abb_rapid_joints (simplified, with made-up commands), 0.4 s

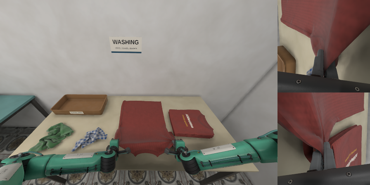R joints 64 55 -123 129 -11 -74 22, 438 -249 922, 73 -1 -68, 68 -1 73, 3. L joints 35 44 -89 126 -11 -82 0, 442 150 919, 72 1 -69, -69 1 -72, 3. Torso joints 805. Base. Head 0 38. Camera 141 -1 1609, 79 0 -62, 0 -100 0
T_ROB_R: MoveAbsJ [63.9,55.1,-123.3,129.1,-11.1,-74.0,22.2], v10, fine, tool0;
T_ROB_R: g_MoveTo 2.8;
T_ROB_L: MoveAbsJ [34.9,43.9,-88.8,126.1,-10.9,-82.4,0.0], v10, fine, tool0;
T_ROB_L: g_MoveTo 2.7;
Set_torso [805.2];
Set_base [0.0,0.0,0.0];
Set_head [0.1,38.0];

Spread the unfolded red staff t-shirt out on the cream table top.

T_ROB_R: MoveAbsJ [58.5,54.9,-124.6,130.0,-16.0,-77.0,23.9], v150, fine, tool0;
T_ROB_R: g_MoveTo 0.2;
T_ROB_L: MoveAbsJ [30.3,44.1,-91.1,127.1,-16.0,-83.7,2.1], v150, fine, tool0;
T_ROB_L: g_MoveTo 0.6;
Set_base [0.0,0.2,0.0];
Set_head [0.1,37.9];
